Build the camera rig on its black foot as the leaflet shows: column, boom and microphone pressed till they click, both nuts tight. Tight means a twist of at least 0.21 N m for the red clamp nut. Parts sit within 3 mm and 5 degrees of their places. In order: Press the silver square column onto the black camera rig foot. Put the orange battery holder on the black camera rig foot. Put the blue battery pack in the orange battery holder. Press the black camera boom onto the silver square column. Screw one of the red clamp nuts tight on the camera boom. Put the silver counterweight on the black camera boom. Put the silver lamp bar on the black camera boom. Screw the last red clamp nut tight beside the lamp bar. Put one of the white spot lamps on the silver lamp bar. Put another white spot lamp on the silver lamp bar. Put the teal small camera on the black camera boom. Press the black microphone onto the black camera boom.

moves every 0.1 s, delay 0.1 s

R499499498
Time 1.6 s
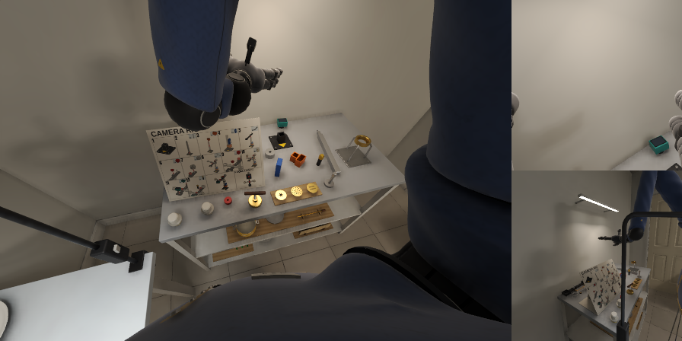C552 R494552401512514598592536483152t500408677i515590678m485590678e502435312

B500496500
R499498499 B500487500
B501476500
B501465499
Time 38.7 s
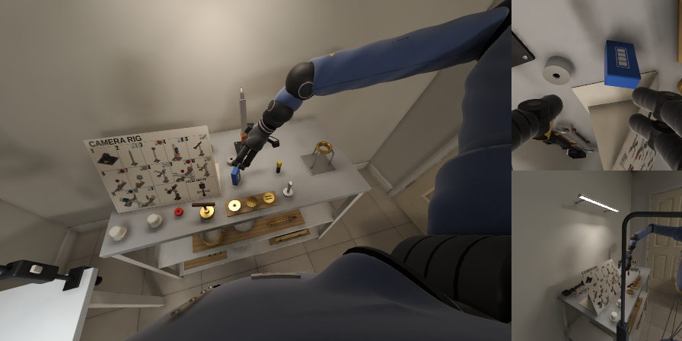C552 R480626370447584512478500403069t500453676i515545678m485546678e628522364

R488506483500504502500
R494503491500502501500
hold
hold
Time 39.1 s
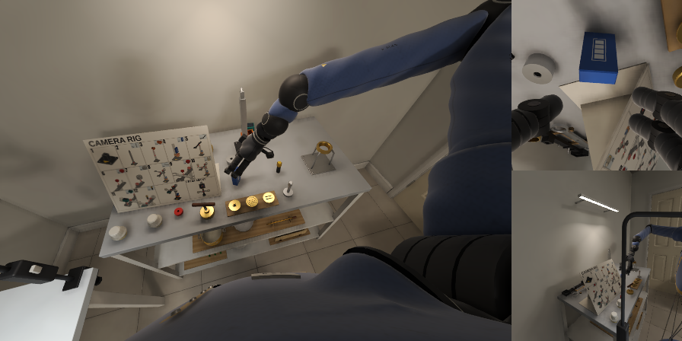C552 R477628366446583515473500404069t500453676i515545678m485546678e624523367

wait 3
R499500499
hold
hold
R499499499
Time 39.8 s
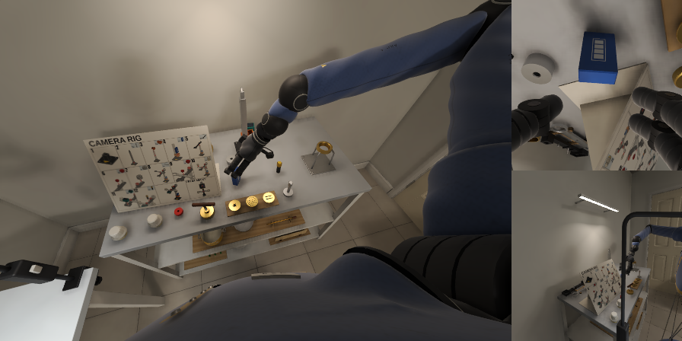C552 R476629366446583514474500404069t500453676i515545678m485546678e624524367

hold
R499500499
R499506499
R500513499500501499500
R500520498
R500523499501501500500
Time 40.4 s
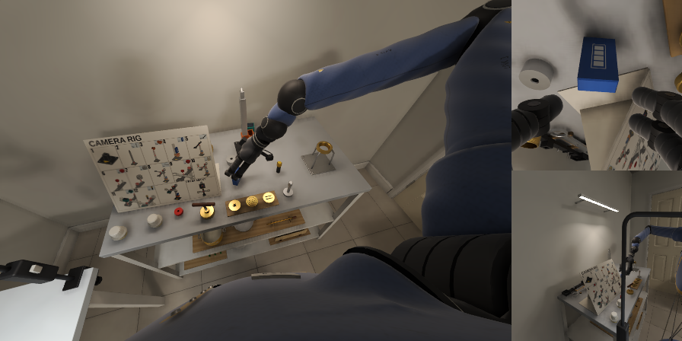C552 R477634366447583515473500404069t500453676i515545678m485546678e623528368

R500515499
R500504499e503503499
hold
hold
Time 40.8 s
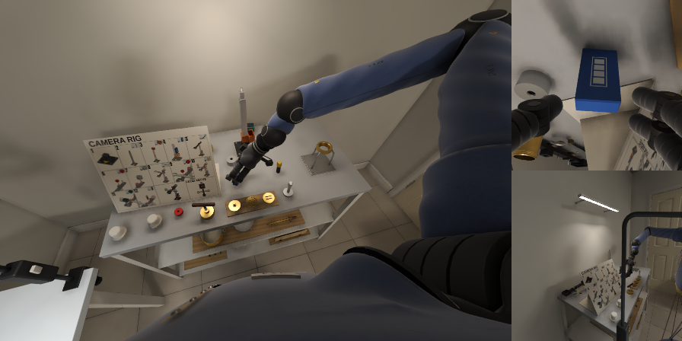C552 R477639366446583516472500404069t500453676i515545678m485546678e623531369

R499507499t500504500i500496500m500496500
R499514499t500505500i500495500m500495500
R500512499t500505500i500495500m500495500
R500506499t500505500i500495500m500495500
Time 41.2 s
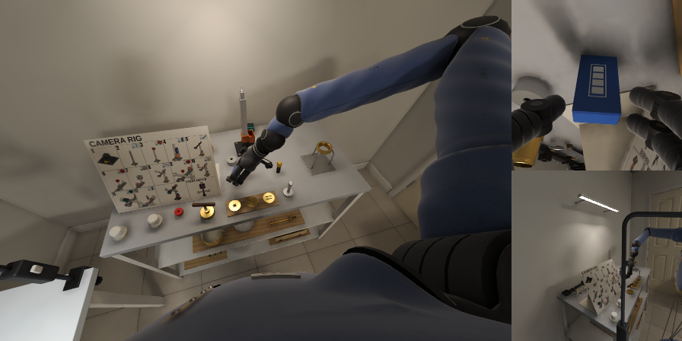C552 R477643366447583515472500404061t500458676i515541678m485541678e623534370

Rt500505500i500495500m500495500
Rt500505500i500495500m500495500
Rt500505500i500495500m500495500
Rt500505500i500495500m500495500
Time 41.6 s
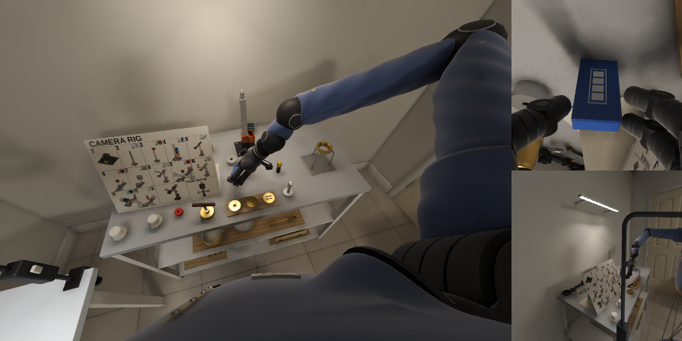C552 R477644366446583516472500404050t500464676i515535678m485536678e623535370

R499499499t500505500i500495500m500495500
Rt500505500i500495500m500495500
Rt500499500i500501500m500499500
Rt500510497i500493498m500493498
Rt500520494i500485496m500485496
Rt500528490i500479494m500479494
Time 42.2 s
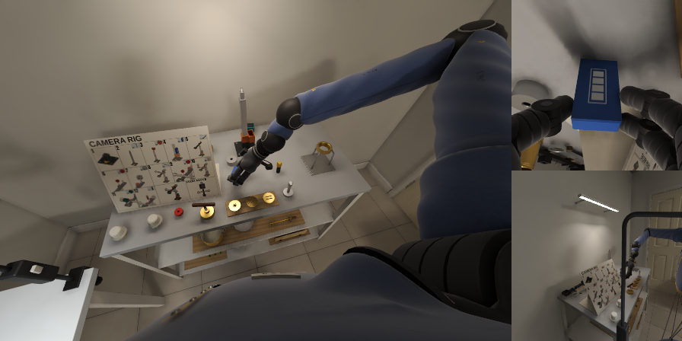C552 R477644366446583516472500404040t500469676i515531678m485531678e623535370

Rm500479494
Rt500527490i500478493m500478493
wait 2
R499496499
R499492499
R502484502500499500500
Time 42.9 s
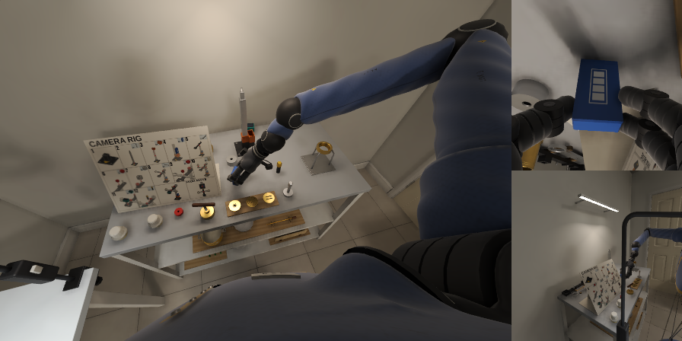C552 R477642366446583515473500404040t500469676i515531678m485531678e623534370

R505476506500498500500e515485489
R511470514500495500500e522482483
R516468522500492500500e529485478
R521468529500490500500e530488476
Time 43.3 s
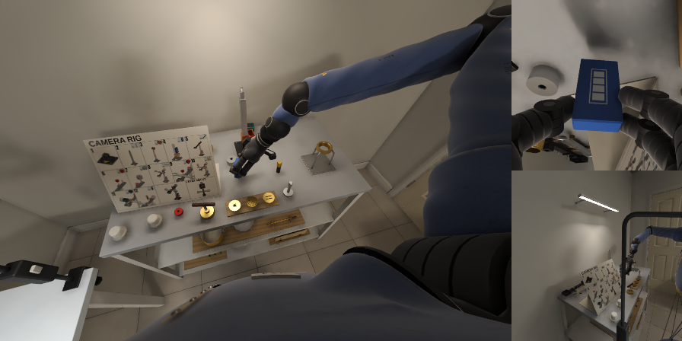C552 R483629373445583511481500402040t500469676i515531678m485531678e631527363

R523470533500489500500
R522474535500489500500
R521478538500489500500
R520482542500489499500e507495493
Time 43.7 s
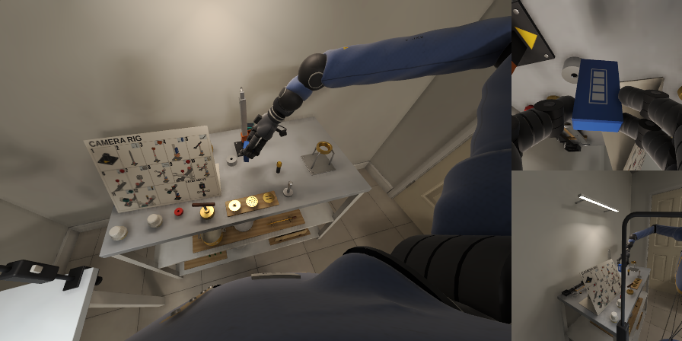C552 R492620387444583502496500400040t500469676i515531678m485531678e640524355

R518486543500489499500e500491498
R514488545500489500500e492492504
R509488546501490500500e486493509
R501491543501490499500e478492515
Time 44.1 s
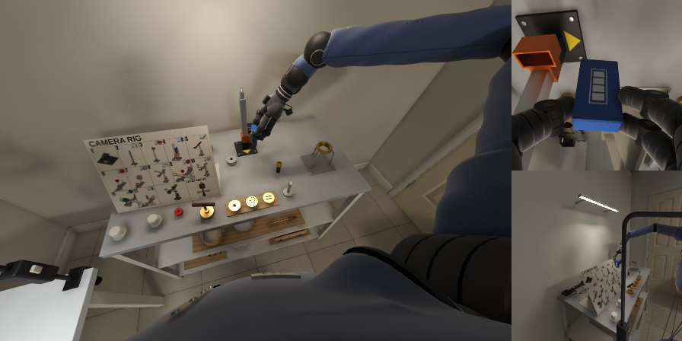C552 R498615407444583492513500401040t500469676i515531678m485531678e637520357

R495493538500491499500e473493518
R491496527500493500500e476496516
R491499516501496500500
R495500506501498500500
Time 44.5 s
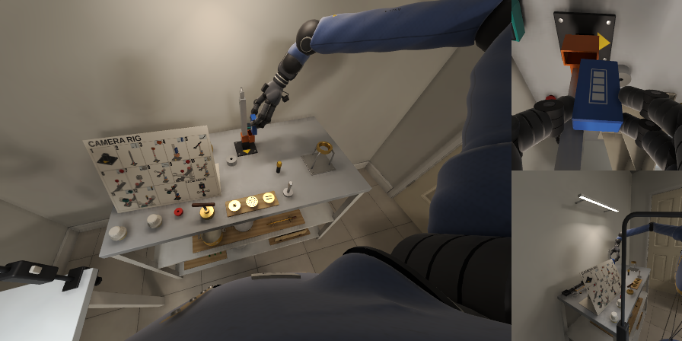C552 R496614419446583486525500403040t500469676i515531678m485531678e627517363

hold
hold
hold
R495501503501500499500
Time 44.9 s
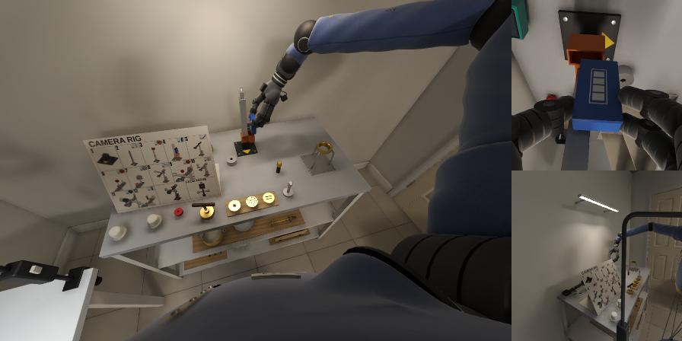C552 R496614420446583486525500403040t500469676i515531678m485531678e627517363

R492504507
R491508508
R492510507
R496510504
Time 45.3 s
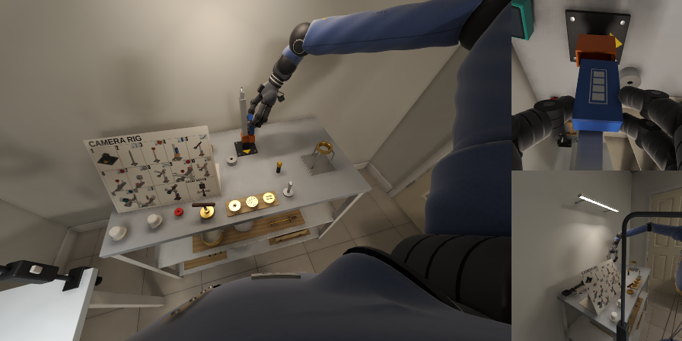C552 R492618423446583486525500403040t500469676i515531678m485531678e622518366

R499507500
R500504498
R499502498
hold
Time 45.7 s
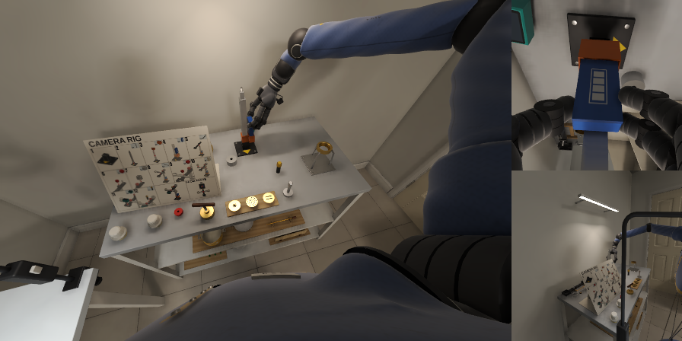C552 R492621424446583486525500403040t500469676i515531678m485531678e622520367

hold
R499498499
hold
R499499499
R499505499
R499511499
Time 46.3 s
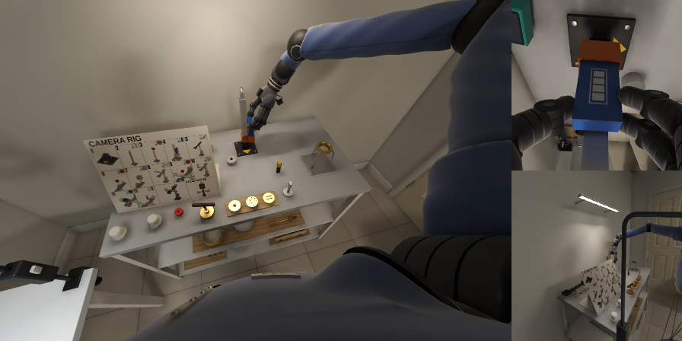C552 R492622424446583486525500403040t500469676i515531678m485531678e622521367

R499514499
R498514499
R498510498
R499505498
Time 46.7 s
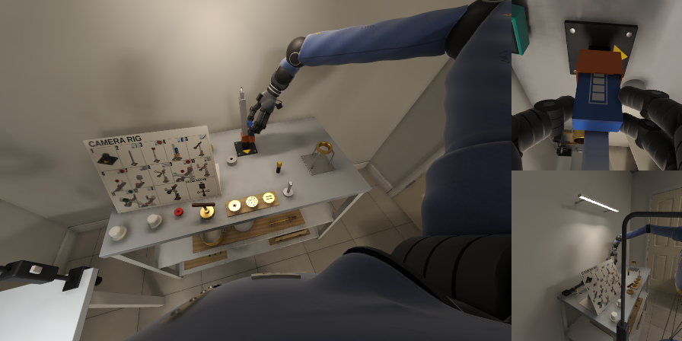C552 R492628424447583486525500403040t500469676i515531677m485531678e621524369

hold
hold
Rt500520493i500484496m500484496
R498500498t500507498i500494499m500494499
Rt500499500i500501500m500501500
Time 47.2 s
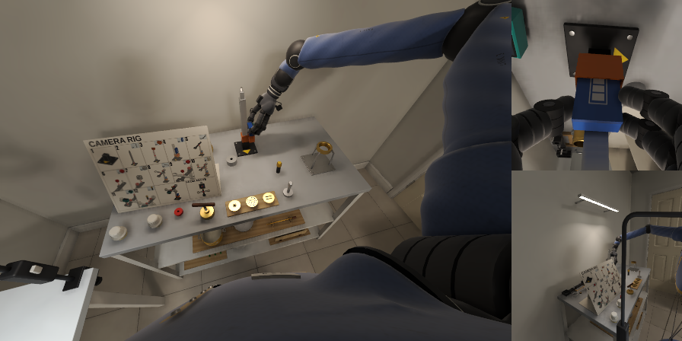C552 R492629424446583486525500403040t500469676i515531677m485531678e621524369

Rt500498500i500502500m500502500
Rt500497500i500503500m500503500
Rt500496500i500504500m500504500
Rt500493500i500506500m500505500
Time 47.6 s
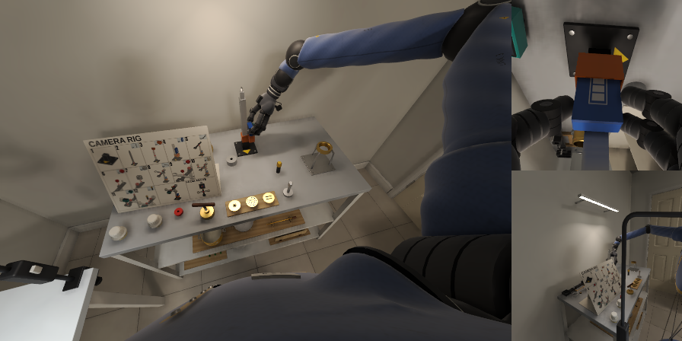C552 R492629424446583486525500403046t500465676i515534678m485534678e621524369

R500498499t500495500i500504500m500504500
R501498499
R501497499
hold
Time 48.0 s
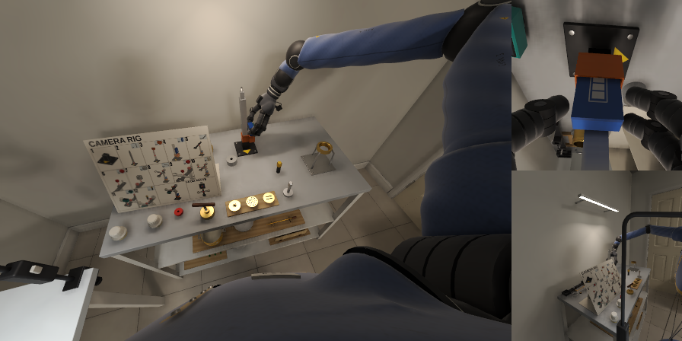C552 R492629424446583486525500403056t500460676i515539678m485538678e621524368

hold
hold
R501495499
R503489499
R505477499500501499500
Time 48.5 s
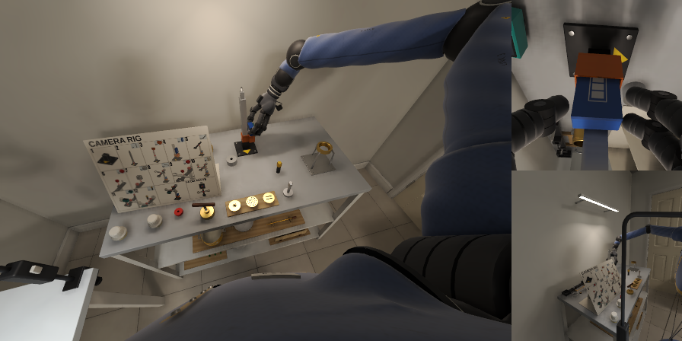C552 R493627424446583486525500403056t500460676i515539678m485539678e622523368

R507465497501502498500
R507454494501505497500e511478488
R506448492500509497500e511475486
R503445491500512495500e508475487
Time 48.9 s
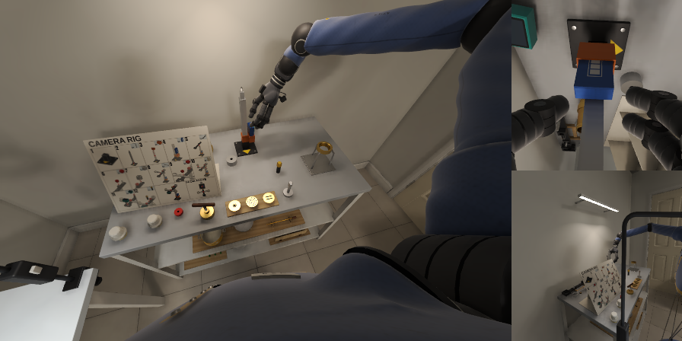C552 R496612422448585491519501402056t500460676i515539678m485539678e627514362

R500445492500514494500e504473488
R495445494500514494500e496470491
R490447496500514494500e488468495
R480451499500514494500
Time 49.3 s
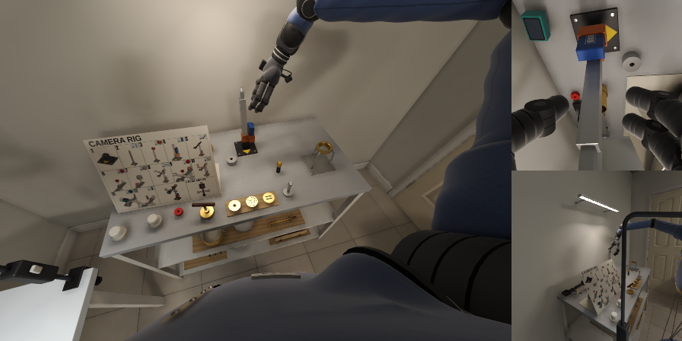C552 R496588420453588501498500400056t500460676i515539678m485539678e626501358

R470457501499514494500
R460470502499515493500
R452482504499515494500e445477517
R447496504499515494500e441483519
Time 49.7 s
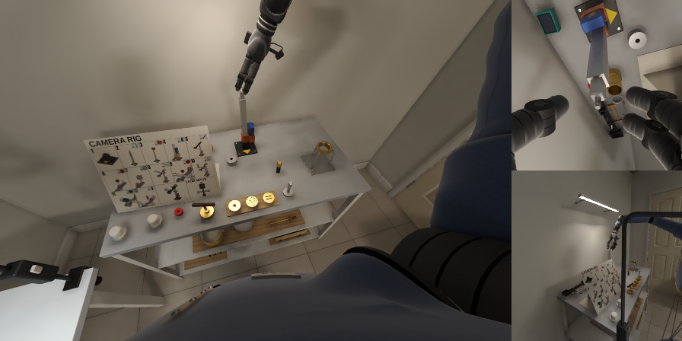C552 R482573421463592509476500403056t500460676i515539678m485539678e607489363

R447505504499515494500e438490520
R447513503499514495500e437497519
R449519503498514495500e437502518
R451523502498515495500e437507517
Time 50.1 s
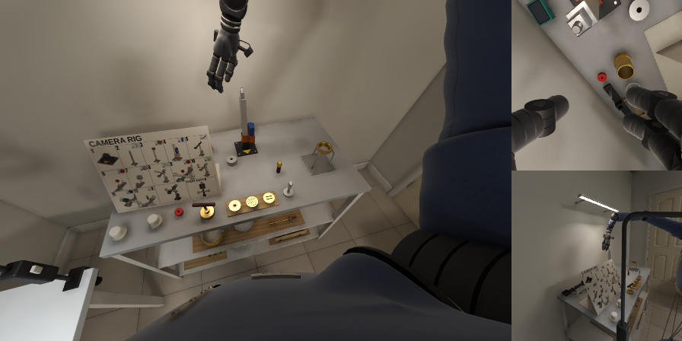C552 R460576424473595513455500411056t500460676i515539678m485539678e580486371

R452525502498515496500e437510515
R453528502498514496500e438514512
R454530501498514496500e437518511
R456531501498515496500e438521509
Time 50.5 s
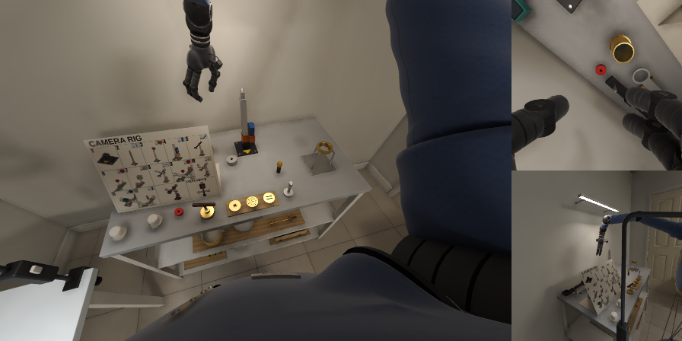C552 R440588425483598513437499423056t500460676i515539678m485539678e552490376

R456532501498515496500e438523506
R458534501497515496500e439527503
R459536501497514497500e439527500
R460537501497514497500e438522494
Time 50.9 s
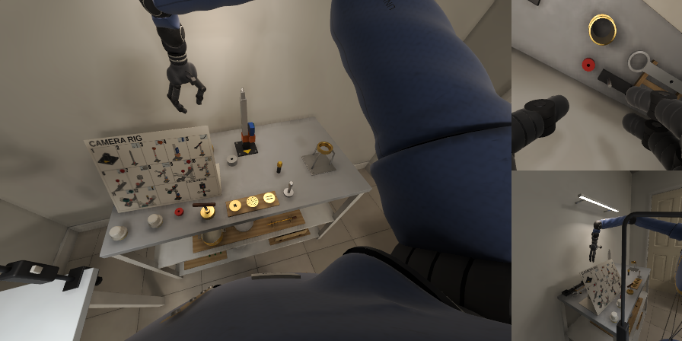C552 R420606427492599510419500441056t500460676i515539678m485539678e525500377

R461535501497515497500e438524491
R461536500496514498500e442535492
R462538500496514499500e443541491
R465538501497513498500
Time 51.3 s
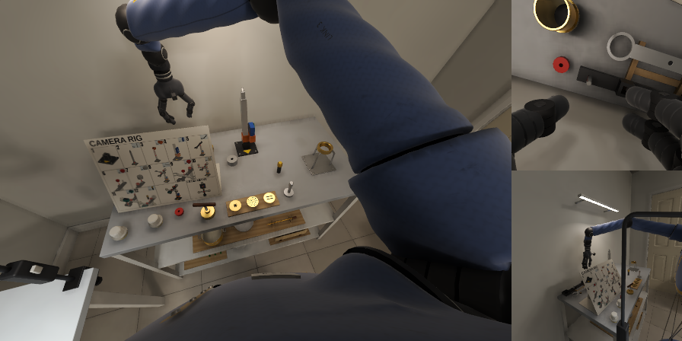C552 R405620427497600504409499458056t500460676i515539678m485539678e500513373

R468534500498512498500
R476525499498509499500
R485516499499506500500
R493506500
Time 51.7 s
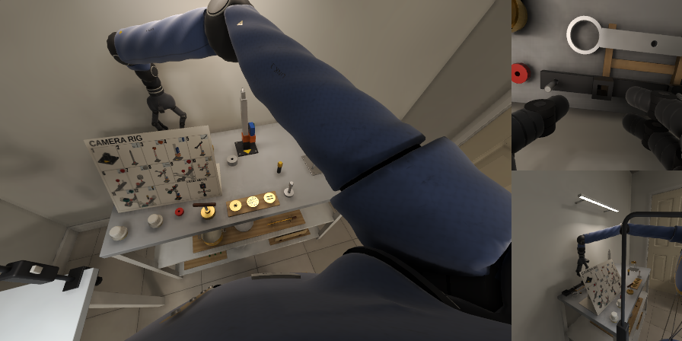C552 R393634428500600499404500473056t500460676i515539678m485539678e482527367

R499501499
hold
hold
hold
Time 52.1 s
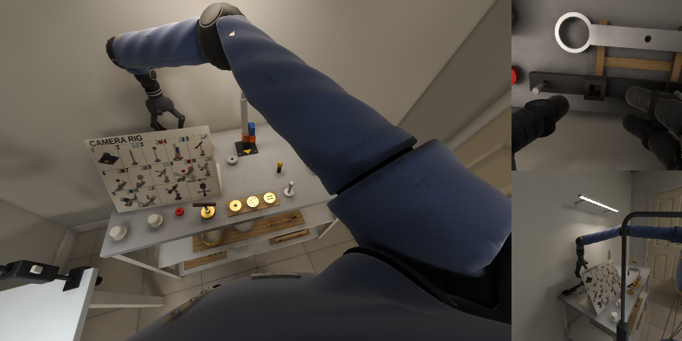C552 R392636428500600500403500475056t500460676i515539678m485539678e482528367

hold
hold
R501500499
hold
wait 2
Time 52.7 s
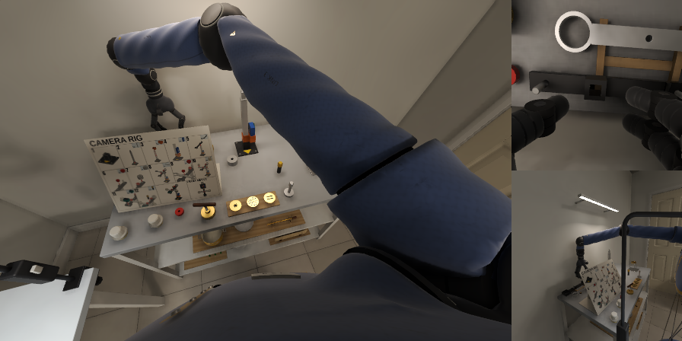C552 R392636428500600500403500475056t500460676i515539678m485539678e482528367

R501502499t500504501i500496501m500495500
R501509499
R501517498500501500500t500505500i500495500m500495500
R501523498t500506500i500494500m500495500
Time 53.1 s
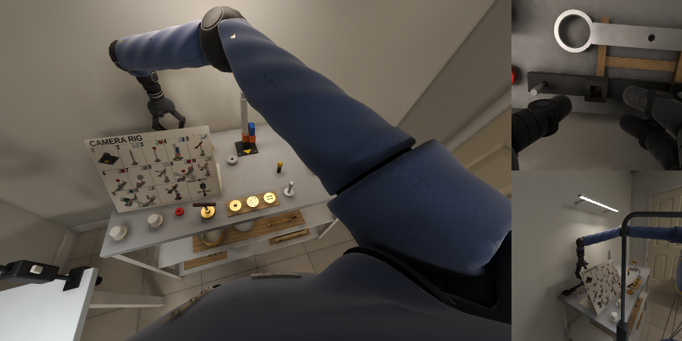C552 R392640428500600500403500475048t500464677i515535678m485534678e482531368

R502524498t500506500i500494500m500495500
R501521499t500505500i500495500m500495500
R501515499t500506500i500494500m500495500
R500508498t500506500i500494500m500495500
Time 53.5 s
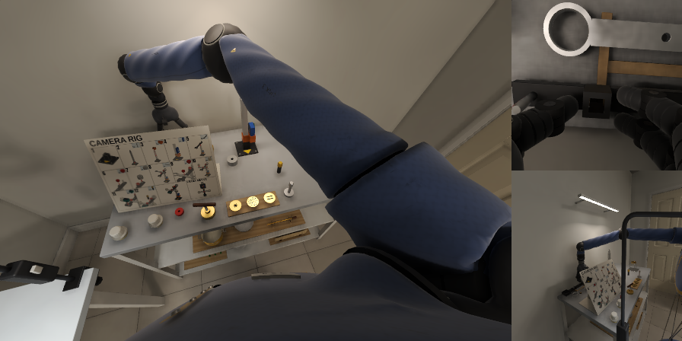C552 R393650428500600499403500476033t500472677i515527678m485527678e481537368

R500503498t500505500i500494500m500495500
Rt500502500i500494500m500495500
Rt500500499i500499500m500495500
R501500499t500506498i500496498m500497499
R501501499t500516495i500489496m500490497
